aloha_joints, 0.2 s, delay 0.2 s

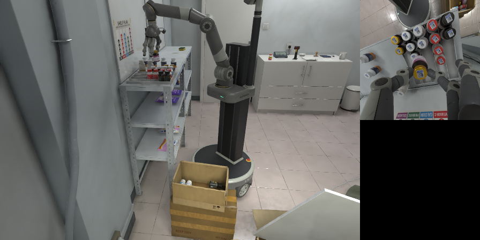R joints 1 20 -47 67 -37 124 -112, 470 -317 1306, -11 -10 -99, 91 40 -14, 30, tips 0 -27 176, 30 95 177, 0 26 178, -30 94 176. Torso joints 739. Base. Camera 1325 1140 1577, -53 -72 -46, -80 60 -3
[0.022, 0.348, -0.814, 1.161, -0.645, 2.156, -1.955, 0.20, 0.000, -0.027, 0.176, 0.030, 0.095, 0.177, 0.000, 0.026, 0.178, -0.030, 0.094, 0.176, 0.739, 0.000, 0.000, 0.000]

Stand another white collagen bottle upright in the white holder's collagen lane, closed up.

[0.280, 0.476, -0.777, 1.024, -0.556, 2.126, -2.206, 0.10, 0.000, -0.019, 0.173, 0.030, 0.095, 0.177, 0.000, 0.014, 0.174, -0.030, 0.094, 0.176, 0.739, 0.000, 0.000, 0.000]
